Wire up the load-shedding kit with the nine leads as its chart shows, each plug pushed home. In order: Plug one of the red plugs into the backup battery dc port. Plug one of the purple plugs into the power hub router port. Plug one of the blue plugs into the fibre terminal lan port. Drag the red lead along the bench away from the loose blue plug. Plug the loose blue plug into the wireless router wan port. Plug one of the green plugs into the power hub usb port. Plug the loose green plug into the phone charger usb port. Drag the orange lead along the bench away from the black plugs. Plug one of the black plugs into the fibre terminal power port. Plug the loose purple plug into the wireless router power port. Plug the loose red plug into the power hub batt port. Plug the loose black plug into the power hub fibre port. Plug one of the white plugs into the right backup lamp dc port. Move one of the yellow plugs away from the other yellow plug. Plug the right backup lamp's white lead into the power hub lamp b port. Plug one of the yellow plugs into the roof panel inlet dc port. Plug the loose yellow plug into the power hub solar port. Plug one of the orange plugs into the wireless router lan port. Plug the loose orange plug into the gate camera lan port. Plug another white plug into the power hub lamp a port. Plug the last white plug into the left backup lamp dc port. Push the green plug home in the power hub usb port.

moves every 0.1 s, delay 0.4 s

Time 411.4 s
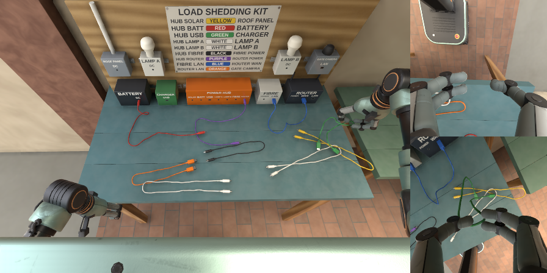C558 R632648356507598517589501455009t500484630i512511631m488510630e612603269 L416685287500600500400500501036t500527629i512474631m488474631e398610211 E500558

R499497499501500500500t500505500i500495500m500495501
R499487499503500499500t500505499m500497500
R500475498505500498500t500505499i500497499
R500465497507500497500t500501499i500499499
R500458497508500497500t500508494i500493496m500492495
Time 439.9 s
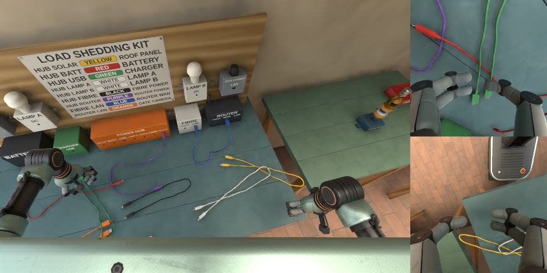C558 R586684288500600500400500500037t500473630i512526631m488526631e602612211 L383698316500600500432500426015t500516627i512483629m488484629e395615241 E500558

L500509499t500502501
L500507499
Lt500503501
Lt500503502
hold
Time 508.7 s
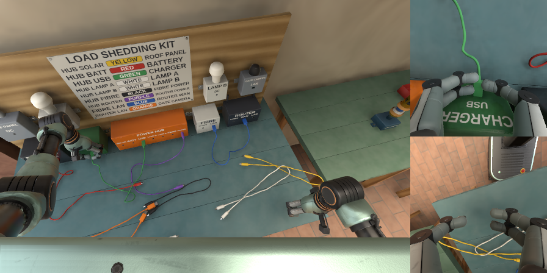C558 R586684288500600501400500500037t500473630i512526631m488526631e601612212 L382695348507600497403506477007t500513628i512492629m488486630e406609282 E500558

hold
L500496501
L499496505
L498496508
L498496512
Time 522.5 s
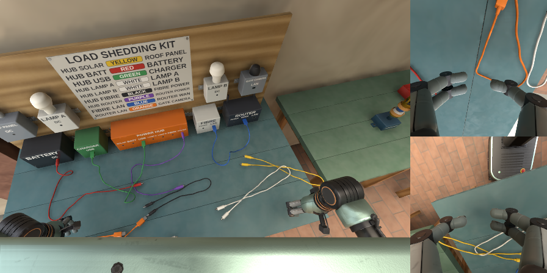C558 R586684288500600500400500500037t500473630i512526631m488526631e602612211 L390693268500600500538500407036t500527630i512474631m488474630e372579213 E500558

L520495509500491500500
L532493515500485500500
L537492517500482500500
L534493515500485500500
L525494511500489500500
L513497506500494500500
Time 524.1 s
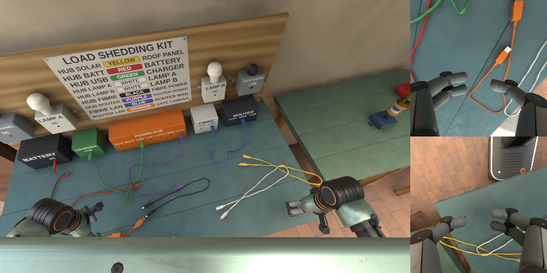C558 R587684288501600501400501500037t500473630i512526631m488526631e604612212 L409690276501600500563499422036t500527630i512474631m488474630e389597208 E500558

L499500498 B505467456
B503482474
hold
hold
hold
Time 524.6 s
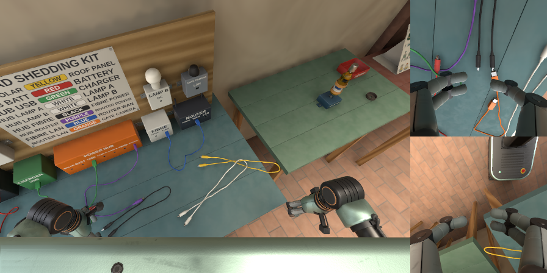C558 R585685287499600500400499500037t500473630i512526631m488526631e599612210 L406689275500600499563500422036t500527630i512474631m488474630e384597206 E500558

hold
hold
hold
hold
hold
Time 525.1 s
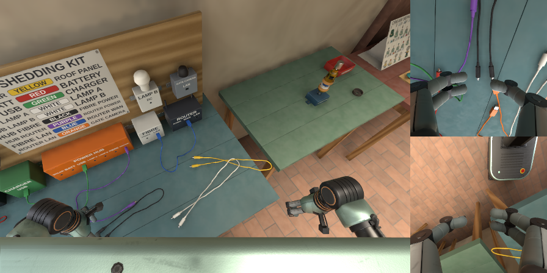C558 R587684288500600500400500500037t500473630i512526631m488526631e604612211 L408690276501600500563499422036t500527630i512474631m488474630e389597207 E500558

hold
hold
L499509501500498500500t500495500i500504500m500504500
L499518502500496500500t500494500i500505500m500505500
L499523502500496501500i500505500m500505500
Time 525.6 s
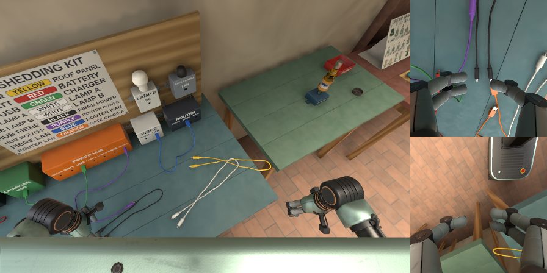C558 R586684288500600500400500500037t500473630i512526631m488526631e602612211 L408689276500600500563500422036t500527630i512474631m488474630e387598207 E500558

L498522501500497501500t500497500i500504500m500504500
L499520501500498500500m500503500
L498516502t500501499i500502499
L496510504501502500500t500495497i500506498m500506498
L493503507501506500500t500499499i500502499m500501499
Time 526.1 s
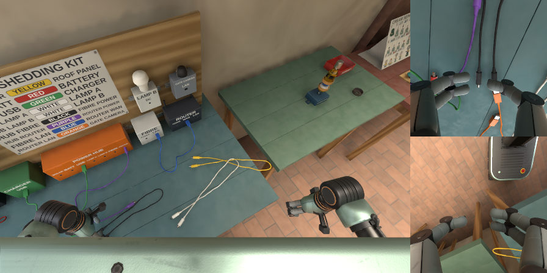C558 R586684288500600500400500500037t500473630i512526631m488526631e601612211 L407698277500600500567500426025t500522630i512480631m488479630e395605206 E500558

L492501508500507500500t500495499i500504499m500504499
L492502509500506501500t500502502i500497501m500498501
L495505505t500502502
L499507500500500500500t500503503
L501506497t500503503
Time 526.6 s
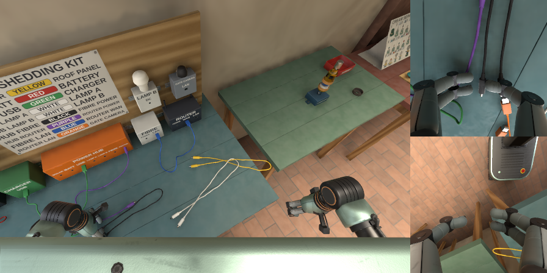C558 R586684288500600500400500500037t500473630i512526631m488526631e601612211 L404703280501600500562500422018t500518628i512484629m488483629e397608209 E500558

hold
L501504497t500502501m500499501
Lt500501500
L501503497500499500500m500500502
Lm500500503
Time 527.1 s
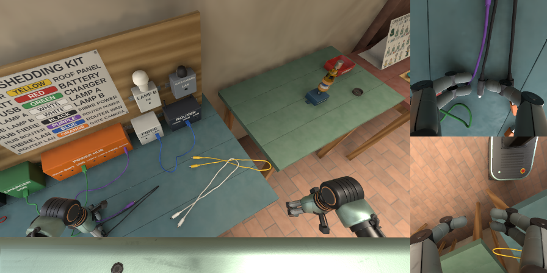C558 R586685288500600500400500500037t500473630i512526631m488526631e601612211 L403704281500600500560500420022t500520630i512481630m488481629e397609211 E500558

hold
Lm500500503
L500501498m500500503
L501499498m500500504
L502499498499502499500
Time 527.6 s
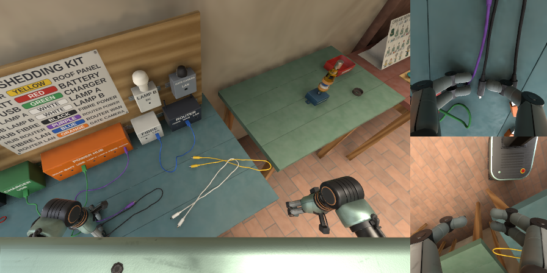C558 R586684288500600500400500500037t500473630i512526631m488526631e601612211 L403704281499600501561501421023t500520630i512481630m488481629e398610210 E500558

L503501499499504499500t500499500
L503503500
L503505500
L503505500
L503505500500500499500
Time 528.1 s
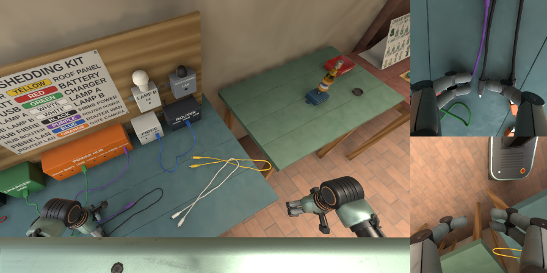C558 R586684288500600500400500500037t500473630i512526631m488526631e602612211 L404703281499600500559500419023t500521630i512481630m488480632e398609210 E500558

Lm500500502
L503504499
Lt500498499i500502500
Lt500495499i500505500m500500501
Lt500495500
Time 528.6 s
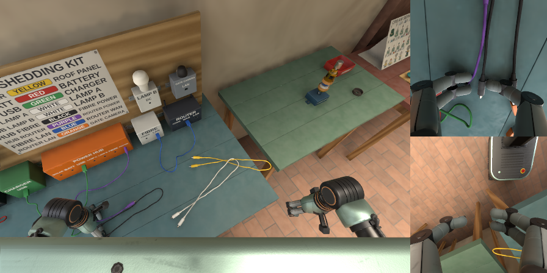C558 R586684288500600500400500500037t500473630i512526631m488526631e602612211 L403704282499600501558501419022t500520630i512481630m488481630e398610211 E500558

Li500505500m500499501
Lt500497500i500505500
Li500505500m500498502
Lt500497500i500505500
Lt500497500i500505500
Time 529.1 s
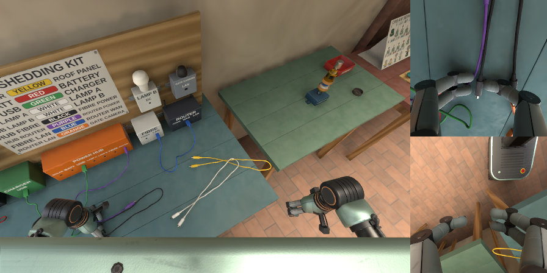C558 R586684288500600500400500500037t500473630i512526631m488526631e602612211 L404704281499600501558501419015t500515629i512485631m488481629e398610210 E500558

Lt500499500i500505500
Lt500500499i500503499m500500502
Lt500492494i500509495m500506499
Lt500485489i500514491m500512495
L502502498t500483488i500516490m500514494
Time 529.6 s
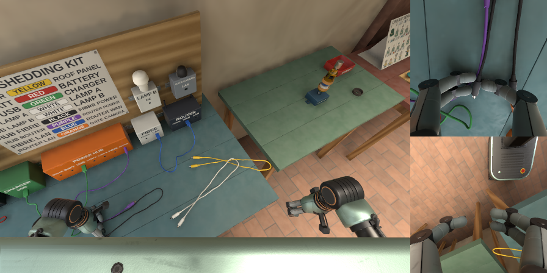C558 R586684288500600500400500500037t500473630i512526631m488526631e602612211 L404704282499600501558501419010t500512629i512488631m488482628e398610210 E500558

L502495498t500485490
L502487498i500516491
L503479503500503500500
L507475510500507500500i500517490m500513494
L514475520501514500500t500485489
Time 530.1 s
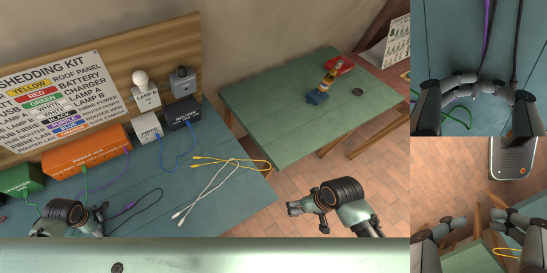C558 R586684288500600500400500500037t500473630i512526631m488526631e602612211 L404704281500600500558500419004t500508627i512490630m488485627e398610210 E500558

L521476530501520500500
L527482538502526501500
L530489542502531501500
L533495546502535500500
L534499548502538499500
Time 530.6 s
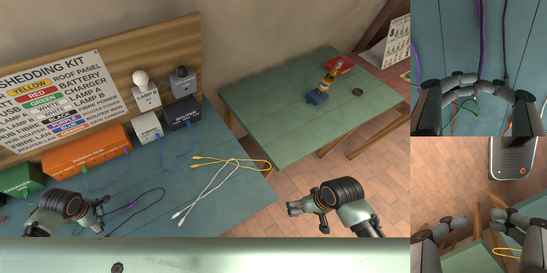C558 R586684288500600500400500500037t500473630i512526631m488526631e602612211 L410692289500600502542501409004t500509627i512490630m488485628e398611213 E500558

L534500549502539499500
L533500548502539499500
L533501547503538499500
L533501547503538499500
L531501547502537498500
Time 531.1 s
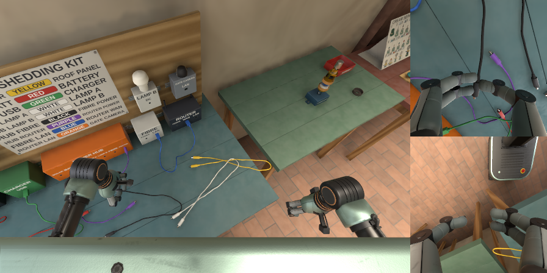C558 R586684288500600500400500500037t500473630i512526631m488526631e602612211 L427689313502600505480505402004t500509627i512490630m488485628e421626231 E500558

L528502547502535498500
L518505546502529499500
L507509544501521499500
L496511536501511499500
L490510528501505499500
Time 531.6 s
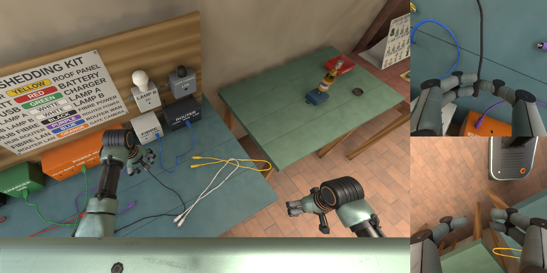C558 R586684288500600500400500500037t500473630i512526631m488526631e601612211 L444690338509600504424509436004t500509627i512490630m488485628e438628256 E500558

L491507515
L496502505
hold
hold
hold
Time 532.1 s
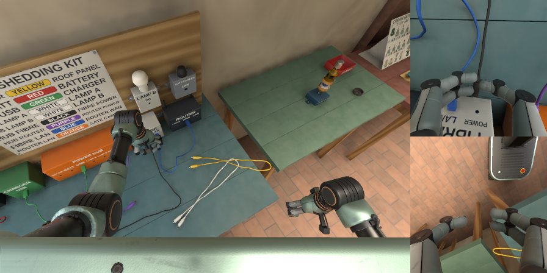C558 R586684287500600500400500500037t500473630i512526631m488526631e602612210 L444696355511599503412511454004t500509627i512490630m488485628e438621275 E500558

hold
L496498503501496501500
L493498507501493501500
L492498510502493501500
L493498509501495501500
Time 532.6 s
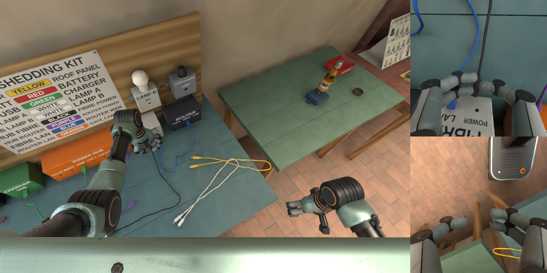C558 R586684288500600500400500500037t500473630i512526631m488526631e602612210 L443696356511599503412511453004t500509627i512490630m488485628e438621276 E500558

L495499506501497501500
L497499504
L498501501
L498501502
L498500502
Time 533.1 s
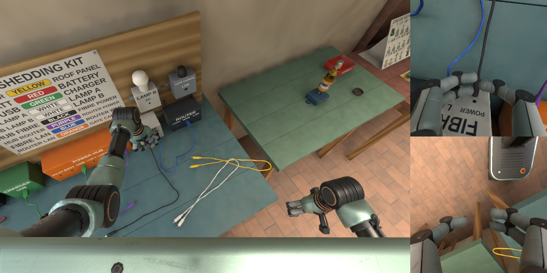C558 R586684288500600500400500500037t500473630i512526631m488526631e602612210 L440695360509599506417511445004t500509627i512490630m488485628e437619279 E500558

L497498504
L495498506500503500500
L493497509500506500500
L491497512500507500500
L490497515501506500500
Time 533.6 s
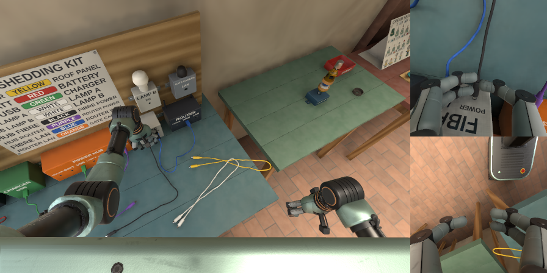C558 R586684288500600500400500500037t500473630i512526631m488526631e601612211 L439696362508599506417511445004t500509627i512490630m488485628e437618281 E500558

L491496514501504500500
hold
hold
L493497510502500500500
hold
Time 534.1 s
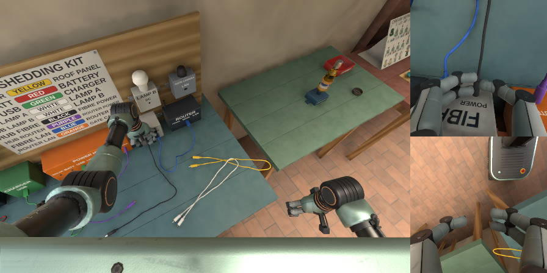C558 R586685288500600501400500500037t500473630i512526631m488526631e601612212 L437696365509599504412510454004t500509627i512490630m488486628e435615287 E500558

hold
L497498503
L500499497
L501499497
L500499497
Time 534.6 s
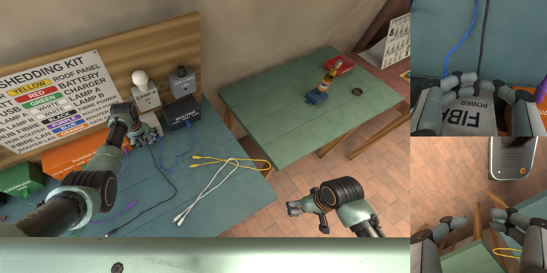C558 R586684288500600501400500500037t500473630i512526631m488526631e601612212 L437696365510599505412511454004t500509627i512490630m488486628e435615287 E500558

hold
hold
hold
hold
R496500499500509500500 L500499498t500484489i500517490
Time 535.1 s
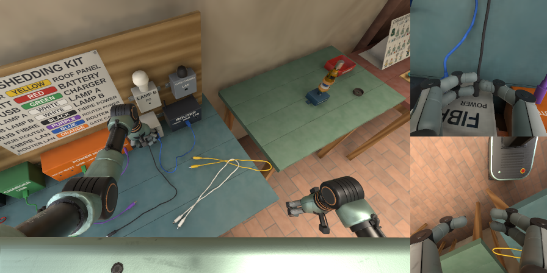C558 R586684287500600500400500500037t500473630i512526631m488526631e602612210 L438696363509599506412511454004t500509627i512490630m488486628e436617282 E500558

R491501498500519500500 L500499499t500491494i500510494m500507497
R487502498500528500500 L500499498t500506500i500496498m500497500
R486502498500532500500 L501497497t500517503i500485500m500489502
R485503498500535500500 L502490493499500500500t500519504i500484500m500488502
R484503498500535500500 L503482489498500500500t500514503
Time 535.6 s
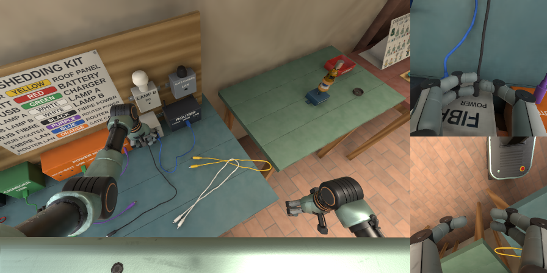C558 R584685287500600500401500514037t500473630i512526631m488526631e599613210 L438696363509599506412511454004t500509627i512490630m488486629e436617282 E500558

R484503498500535500500 L510482478494500501500t500505501
R484502498500536500500 L517485465490501501500i500499500m500499500
R485503498500536500500 L516488456489502502500t500499499
R485503499500535500500 L508490452490504502500
R485503498500535500500 L496493450494507502500
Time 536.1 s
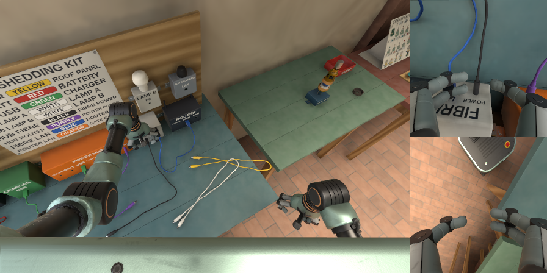C558 R577687287500600500427500568037t500473630i512526631m488526631e587619208 L440690358509600502412509454037t500528631i512474630m488474631e437619278 E500558

R485502498500534500500 L483496451499510502500
R487502497500528499500 L475498451502511502500
R490501498500521500500 L474498451503512501500
R494501499500512500500 L474498451503512501500
L475498452502511501500
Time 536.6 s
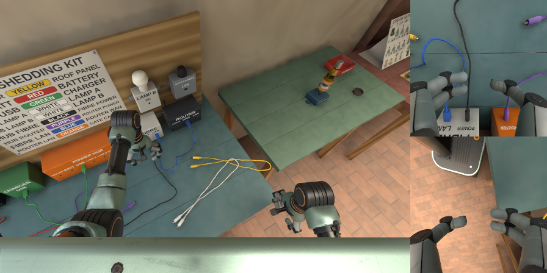C558 R569689287500600500483500598037t500473630i512526631m488526631e573622207 L441686333504599489407500462036t500527630i512474630m488474631e438627260 E500558

L475498452503511501500
R501499499 L475498452503511500500
L475498452503511500500
L476498453503511500500
L480498461502509500500
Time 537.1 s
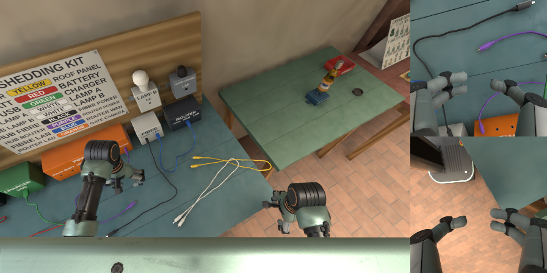C558 R566689287500600500503500600037t500473630i512526631m488526631e569623208 L428685309500600495402500482036t500527630i512474630m488474631e423627232 E500558

L487499473502506500500
L494499487501503500500
hold
hold
hold
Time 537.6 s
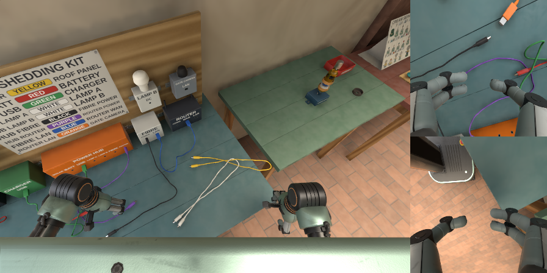C558 R567689287500600500503500600037t500473630i512526631m488526631e570623208 L417684288500600500400500499036t500527630i512474630m488474631e401612212 E500558

hold
hold
B500502503
B501508511
B502517523
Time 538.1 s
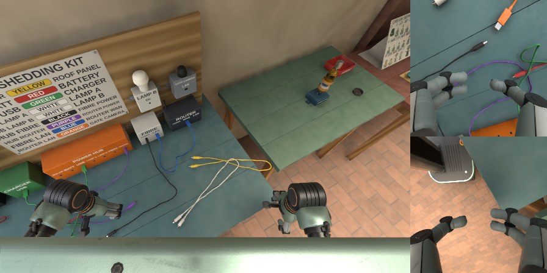C558 R566689287500600500503500600037t500473630i512526631m488526631e569623208 L416684287500600500400500500036t500527630i512474630m488474631e399610211 E500558

B503527535
B504535546
B504543557
B504549565
B504554571
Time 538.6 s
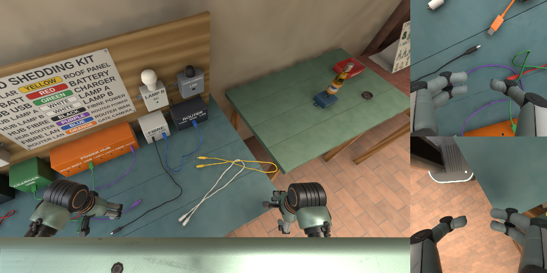C558 R565689287500600500503500600037t500473630i512526631m488526631e567623208 L415684287499600500400499500036t500527630i512474630m488474631e397611211 E500558

B504558577
B504559579
B504560581
B504559579
B504556575
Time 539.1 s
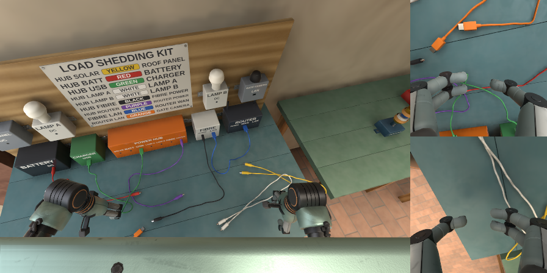C558 R566689287500600500503500600037t500473630i512526631m488526631e569623207 L416684287500600500400500500036t500527630i512474630m488474631e398611211 E500558

B504552570
B503548564
B503542557
B503534546
B503525534
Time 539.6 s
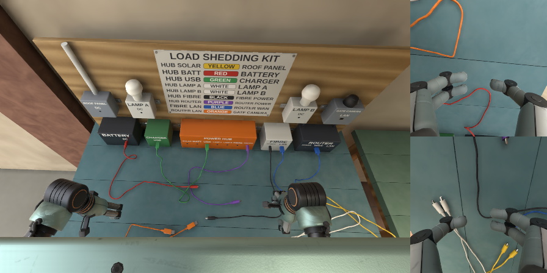C558 R567689286501600500503500600037t500473630i512526631m488526631e570623207 L417685287500600500400500500036t500527630i512474630m488474631e400610211 E500558

B502516522
B501507510
hold
hold
hold
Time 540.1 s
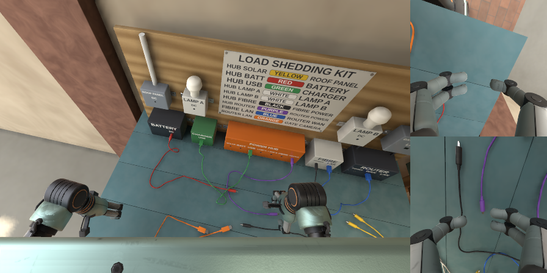C558 R568689287501600500503500600037t500473630i512526631m488526631e571623208 L417685287500600500400500500036t500527630i512474630m488474631e401611211 E500558

hold
hold
hold
hold
hold
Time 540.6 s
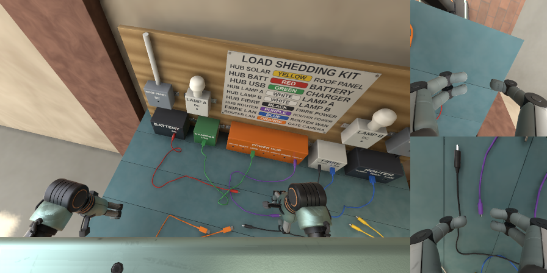C558 R566689287500600500503500600037t500473630i512526631m488526631e569623208 L416684287500600500400500500036t500527630i512474630m488474631e398611211 E500558

R501509500500499500500t500503500i500497500m500497500
R500519501t500504500i500495500m500495500
R499523502500498500500t500504500i500495500m500495500
R499523502t500503500i500495500m500495500
R499521501t500503500
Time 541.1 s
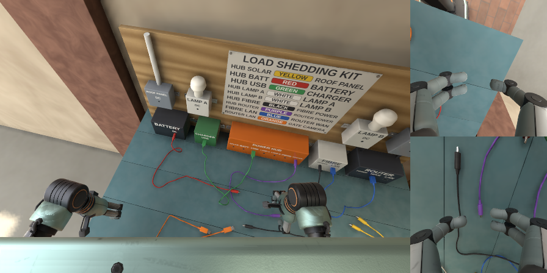C558 R566691287500600500502500600035t500473630i512526631m488526631e569623208 L416684287500600500400500500036t500527630i512474630m488474631e399611211 E500558

R500517500t500503500
R501514500t500500499m500498499
R501510500t500504497i500495498m500495498
R500505500t500501499i500498499m500499499
R500502499t500501501i500501501m500501501
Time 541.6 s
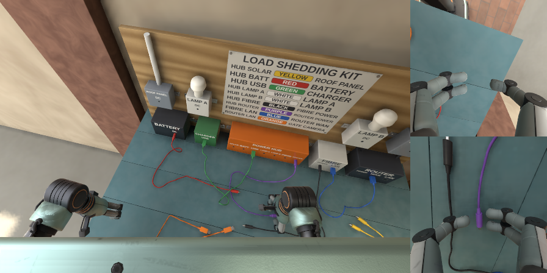C558 R566702287500600500500500600024t500478630i512519630m488519631e567624211 L416684287500600500400500500036t500527630i512474630m488474631e399611211 E500558

Rt500499502i500503502m500503502
Ri500504502m500503502
Rt500503502i500498502m500498502
Rt500504501i500496501m500496501
Rt500504501
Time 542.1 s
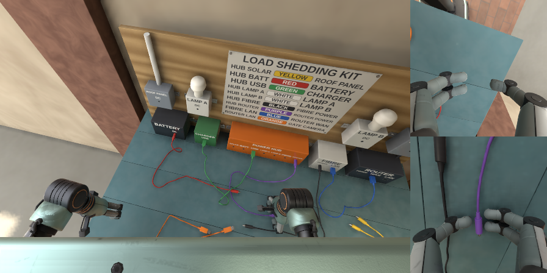C558 R566704288500600500500500600019t500481628i512517629m488517629e567624211 L416684287500600500400500500036t500527630i512474630m488474631e399611211 E500558

Rt500504500i500495500m500495500
Ri500495500m500495500
Rt500503501
Rt500498501i500496501m500501501
Rt500502499i500498499m500498499
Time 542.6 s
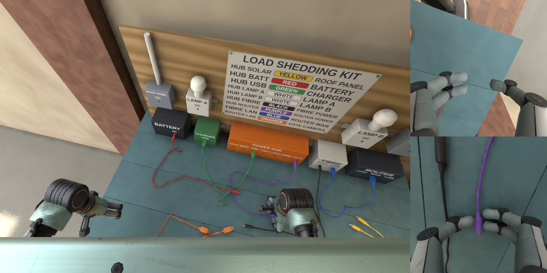C558 R566704288500600500500500600011t500485629i512513630m488513630e567624211 L416684287500600500400500500036t500527630i512474630m488474631e399611211 E500558

Rt500510494i500492496m500491496
Rt500517489i500487492m500485492
R501500498t500518488i500485491m500484491
R501494498
R501485499500499500500t500517488m500484491
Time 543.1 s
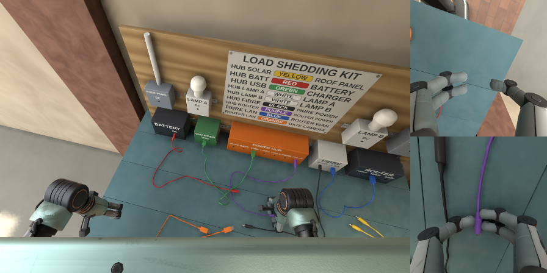C558 R566704288500600500500500600006t500487628i512509630m488511630e567624211 L416684287500600500400500500036t500527630i512474630m488474631e399611211 E500558

R505479501500497500500
R512476501499495500500i500485492
R523476502498491501500
R533475504498487501500
R540472505498484500500
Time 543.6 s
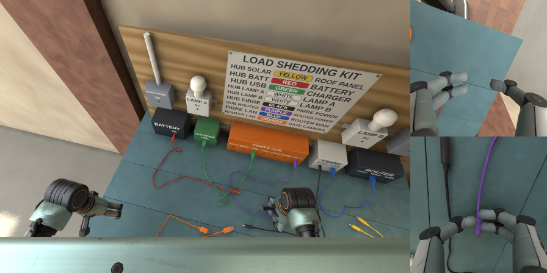C558 R567699288500600500498500600003t500489628i512509629m488510630e568624210 L416684287500600500400500500036t500527630i512474630m488474631e399610211 E500558

R542470505498482500500
R544469506497481500500
R547471506497479499500
R550479507497477499500
R554489507497476499500
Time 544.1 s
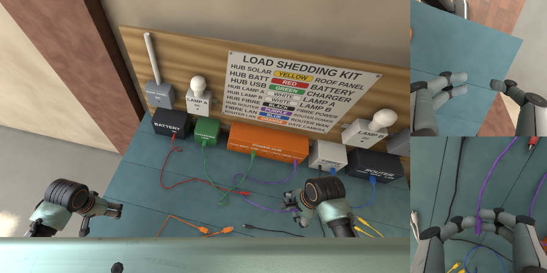C558 R583685290500600497474503597003t500489628i512508630m488510630e595617213 L416684287500600500400500500036t500527630i512474630m488474631e398610211 E500558

R557496507497475499500
R556499506498475499500
R556499506498475498500
R556501507498475497500
R554508507499475497500
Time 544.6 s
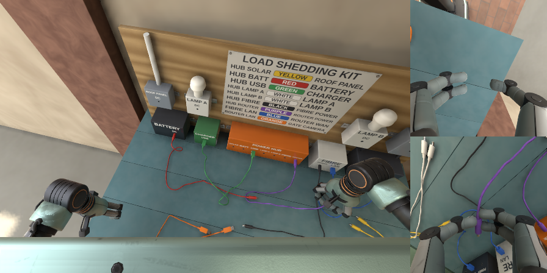C558 R610677293504600492437509577003t500489628i512508630m488510630e625595224 L416684287500600500400500500036t500527630i512474630m488474631e398610211 E500558

R551516506499477497500
R545525508499480497500
R537531511499483498500
R527530517500488498500
R520526524500493498500
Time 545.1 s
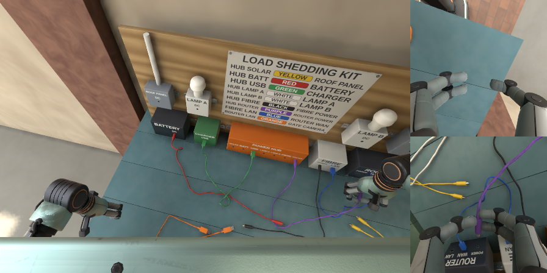C558 R639680297511599493411513543003t500489628i512508630m488510630e630588229 L416684287500600500400500500036t500527630i512474630m488474631e398610211 E500558

R511518526500496499500
R505513524
R502506514
R500501504
R499499499
